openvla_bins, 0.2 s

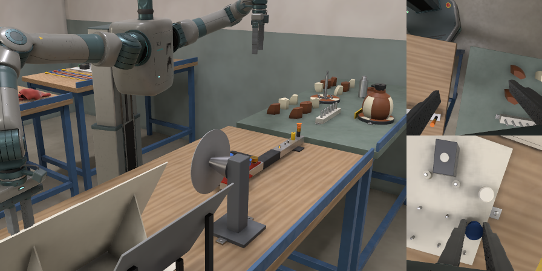R -465 268 1076, 1 94 33, -47 30 -83, 29. L 259 -409 1976, 1 94 34, 31 -32 89, 128. Base. Camera 648, -1 -94 -33

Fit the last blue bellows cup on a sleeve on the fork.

128 107 121 128 128 128 0 128 128 128 128 128 128 255 128 128 128
